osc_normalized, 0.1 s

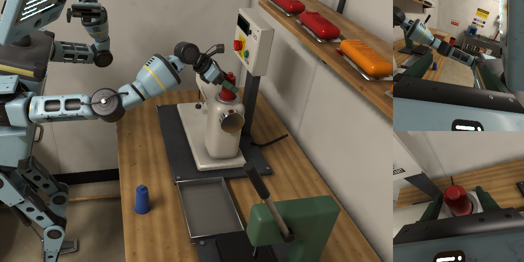R 797 -263 343, 81 -2 -59, -2 -100 1, 76. L 299 67 469, -4 -100 -7, -100 4 4, 110. Camera 384 -1362 953, 21 79 -58, 97 -22 6

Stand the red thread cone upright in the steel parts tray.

[0.016, 0.002, -0.008, 0.000, 0.000, 0.000, -0.38, 0.000, 0.000, 0.000, 0.000, 0.000, 0.000, -1.00]
